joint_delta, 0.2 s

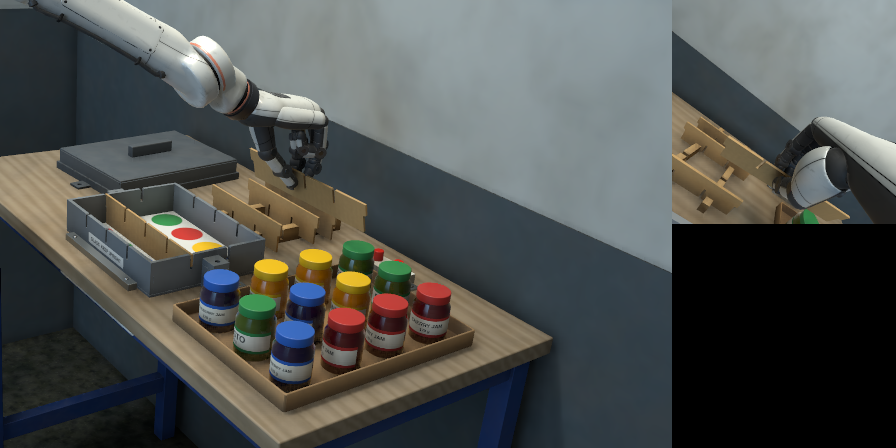R joints 9 8 109 64 19 -85, 734 -15 161, 35 4 -94, 92 19 35, 0, tips 21 56 176, 34 74 178, 9 76 177, -14 60 80, -31 59 72. Torso joints 401. Base. Camera 9 -1335 690, 49 79 -38, 87 -48 12

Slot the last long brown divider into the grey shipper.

R459445544271492748500t503525490i496487495m499490495r500500500l501499500 B500500500
